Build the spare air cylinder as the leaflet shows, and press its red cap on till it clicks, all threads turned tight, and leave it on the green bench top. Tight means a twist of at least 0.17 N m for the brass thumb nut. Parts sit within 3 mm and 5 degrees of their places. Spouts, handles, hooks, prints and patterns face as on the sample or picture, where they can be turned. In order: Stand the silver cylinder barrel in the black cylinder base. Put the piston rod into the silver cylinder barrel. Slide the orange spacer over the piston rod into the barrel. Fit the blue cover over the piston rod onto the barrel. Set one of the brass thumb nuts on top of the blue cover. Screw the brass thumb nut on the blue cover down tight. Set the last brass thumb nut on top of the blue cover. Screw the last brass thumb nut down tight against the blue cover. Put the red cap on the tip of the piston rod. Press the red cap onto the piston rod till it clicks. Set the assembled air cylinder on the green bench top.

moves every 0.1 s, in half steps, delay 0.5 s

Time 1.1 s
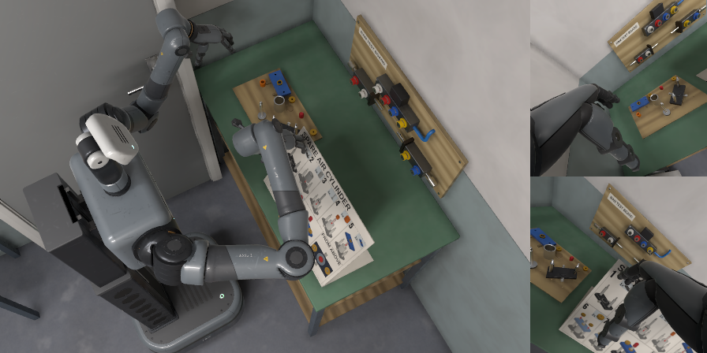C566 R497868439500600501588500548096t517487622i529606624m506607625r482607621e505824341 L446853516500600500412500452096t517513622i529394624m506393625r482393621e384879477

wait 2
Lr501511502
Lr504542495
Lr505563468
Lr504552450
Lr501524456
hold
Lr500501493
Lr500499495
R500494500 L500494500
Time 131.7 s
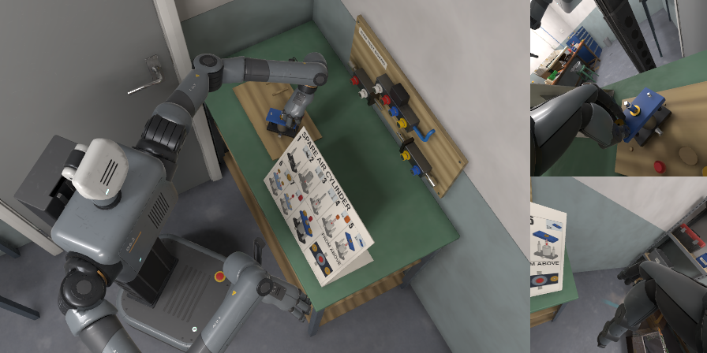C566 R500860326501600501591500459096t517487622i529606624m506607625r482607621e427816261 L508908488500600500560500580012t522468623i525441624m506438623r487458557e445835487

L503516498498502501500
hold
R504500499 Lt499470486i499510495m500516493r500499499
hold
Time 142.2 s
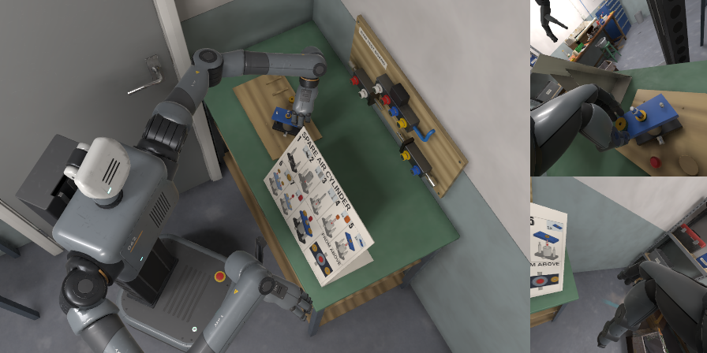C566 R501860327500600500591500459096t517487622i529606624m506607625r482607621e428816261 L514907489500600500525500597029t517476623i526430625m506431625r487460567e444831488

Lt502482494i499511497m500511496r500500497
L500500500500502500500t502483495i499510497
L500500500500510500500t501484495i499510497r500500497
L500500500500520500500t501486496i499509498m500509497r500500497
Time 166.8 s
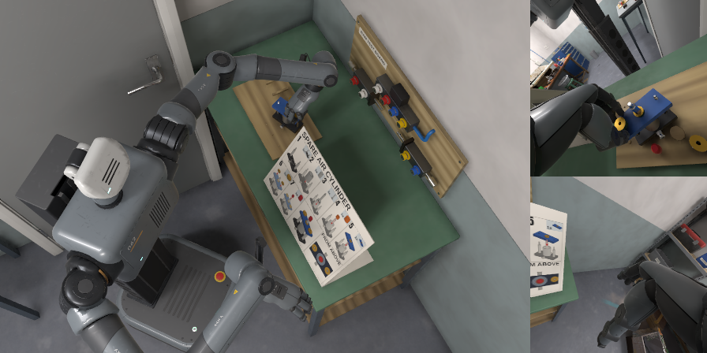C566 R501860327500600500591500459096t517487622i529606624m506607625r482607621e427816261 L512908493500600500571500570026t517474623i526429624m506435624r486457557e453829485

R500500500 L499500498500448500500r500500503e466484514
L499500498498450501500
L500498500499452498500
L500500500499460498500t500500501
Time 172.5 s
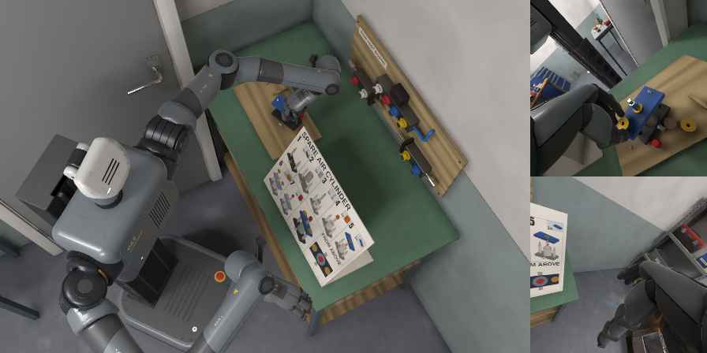C566 R501860327500600500591500459096t517487622i529606624m506607625r482607621e428816261 L511906494500600500590500545021t517473624i525432625m506439623r486458557e455828484

L498500501r500500502
R501500502 L498500501500498500500
L498496501500484500500
L498492501500468500500t500501500
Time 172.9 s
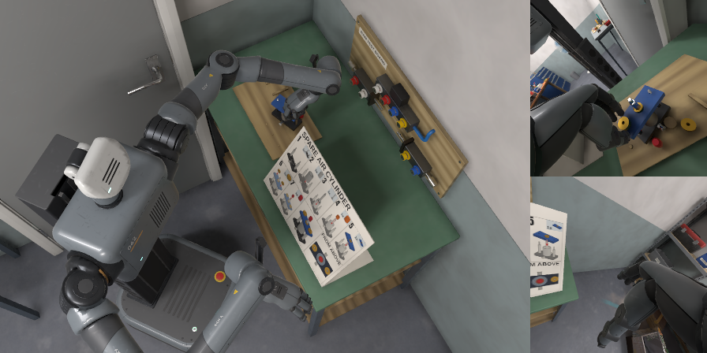C566 R501860327500600500591500459096t517487622i529606624m506607625r482607621e427816261 L512907494500600500590500544029t517476624i526430625m506432624r487460564e455828484

L497494502500452500500
L497498502500442500500e483490510
R498500501 L495500503500440500500
L498498504499440498500
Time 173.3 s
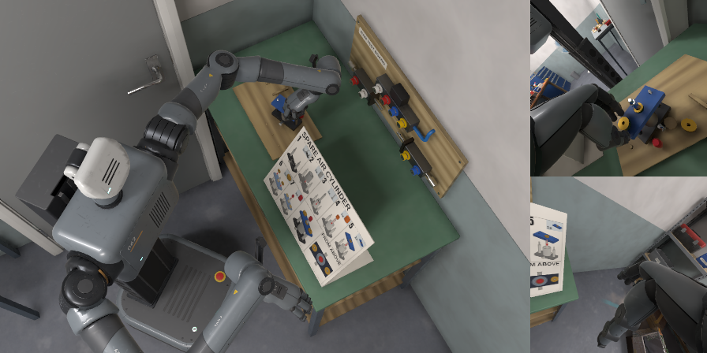C566 R501860327500600501591500459096t517487622i529606624m506607625r482607621e427816261 L511906494500600500589500546029t517476624i526430625m506431625r487460566e455828484

L497498502499440498500
L497500502500440500500
L497500502500438500500
L497498502499440498500e456482517
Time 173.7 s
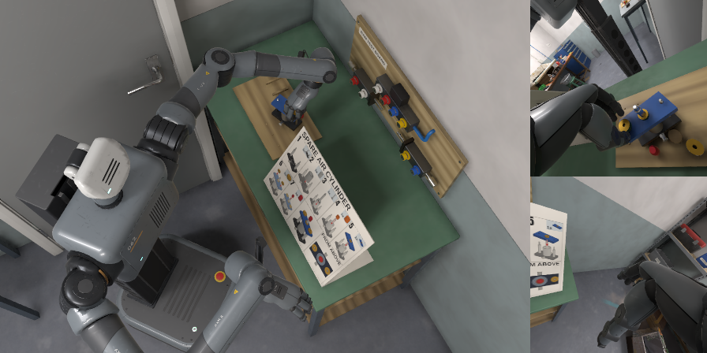C566 R501860327500600500591500459096t517487622i529606624m506607625r482607621e427816261 L511906494500600500566500575030t517477624i526430625m506431625r487460566e453827486

L498498501499450498500
L498498501499462498500
L498500501499480498500
L500500500500494500500
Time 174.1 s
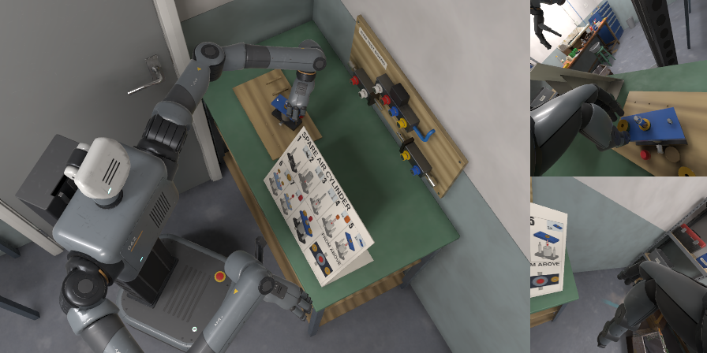C566 R501860327500600500591500459096t517487622i529606624m506607625r482607621e428816261 L510906495500600501526499597030t517477624i526430625m506431625r487460566e445825489

hold
hold
hold
hold
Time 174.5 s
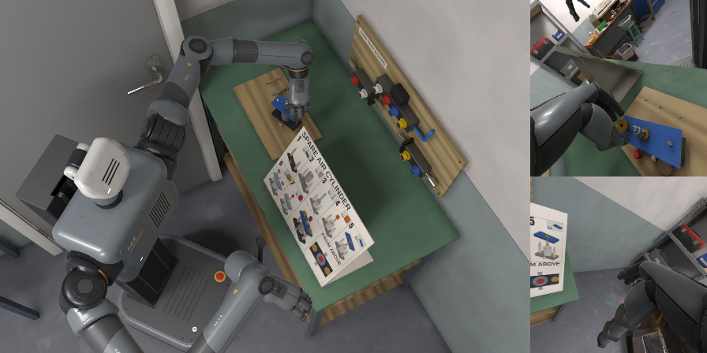C566 R500860327500600500591500459096t517487622i529606624m506607625r482607621e428816261 L510905495500600500492500600030t517477624i526430625m506431625r487460566e437821492

hold
L500500503
Lt500496500i500504500m500503500
L500500503t500491500i499506500m500509500
Lt500494500i499506500m500505500
Lt500495500i499506500m500506500
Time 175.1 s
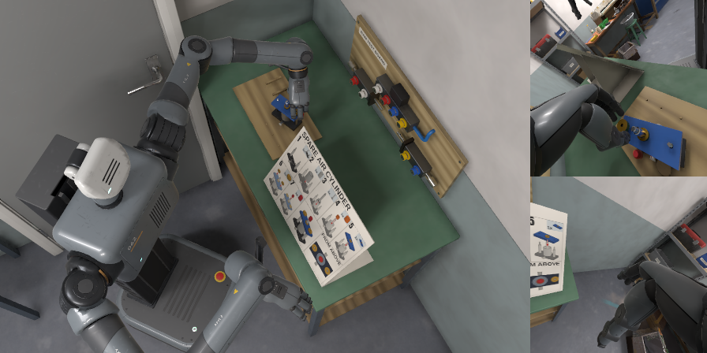C566 R500860327500600500591500459096t517487622i529606624m506607625r482607621e428816261 L510906495500600500491500600030t517477624i526430625m506431625r487460566e436821492

Lt500495500i499506500m500501500
Lt501492498i500504499m500506498r500500499
Lt502482493i499508496m500511495r500500497
Lt502479490i499510495m500513493
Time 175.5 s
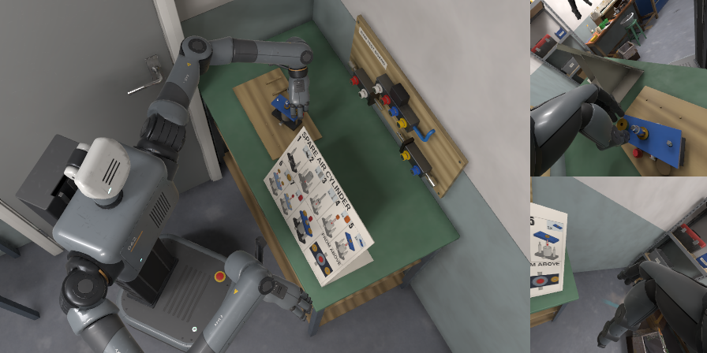C566 R501860327500600500591500459096t517487622i529606624m506607625r482607621e428816261 L510906495500600500491500600023t517473624i525433625m506434625r487460566e436821492

Lt501486494i499507497m500510495r500500497
Lr500500497
Lt502491497i499507498m500507497r500500497
Lt502492497i500506498r500500497
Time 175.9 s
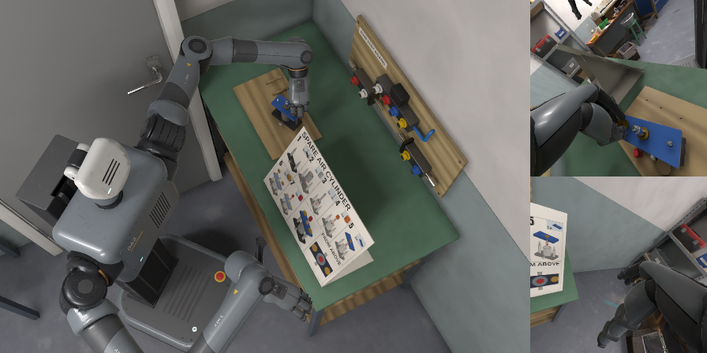C566 R500860327500600500591500459096t517487622i529606624m506607625r482607621e428816261 L510905495500600500491500600011t517466624i525440625m506436626r487460566e436821492

Lt501494497i500505498m500506497r500500497
L498502504t501500500i500503499m500503499
L498510504t501502500i500502499m500502499r500499498e506498498
L497518502t500508502i500499500m500499500r500499497
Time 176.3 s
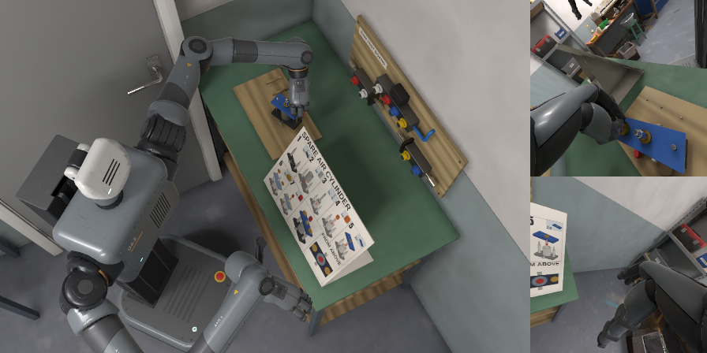C566 R501861327500600501591500459096t517487622i529606623m506607625r482607621e428816261 L510905495500600500491500600000t518453618i524443623m506443622r487460562e437821492

L498520504t499513504i500496501m500498501r500499498
L496526505500502500500t500507503i500499501m500501500r500499500
L496528505500514500500t500508503i500499500m500500501r500499503
L496530505500528503500t499510504i500499500r500500504
